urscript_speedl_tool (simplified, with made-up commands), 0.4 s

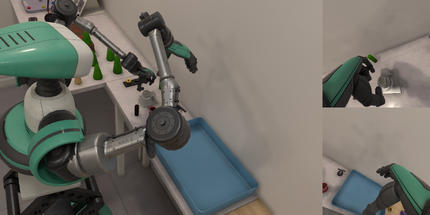R 91 631 904, 0 100 0, 91 0 40, 96, tips 15 -12 123, 21 106 124, 4 106 125, -13 107 122, -28 104 102. L -8 965 1214, 0 100 -1, -66 -1 -75, 25, tips 17 -19 106, 17 -75 107, 6 -43 74, -10 -41 64, -22 -38 59. Base. Camera 1057, 5 67 74, 100 -7 0

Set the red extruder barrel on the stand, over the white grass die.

right: speedl(in_tool([0.000, 0.000, 0.000, 0.00, 0.00, 0.00]), a=5)
right: rq_move(0)
right: set_thumb([0.000, 0.000, 0.000])
right: set_index([0.000, 0.000, 0.000])
right: set_middle([0.000, 0.000, 0.000])
right: set_ring([0.000, 0.000, 0.000])
right: set_little([0.000, 0.000, 0.000])
left: speedl(in_tool([0.001, 0.000, -0.004, 0.00, 0.00, 0.00]), a=5)
left: rq_move(188)
left: set_thumb([0.000, 0.000, 0.000])
left: set_index([0.000, -0.002, 0.005])
left: set_middle([0.000, 0.001, 0.004])
left: set_ring([0.000, 0.000, 0.000])
left: set_little([0.000, 0.000, 0.000])
set_base([0.000, 0.000, 0.000])
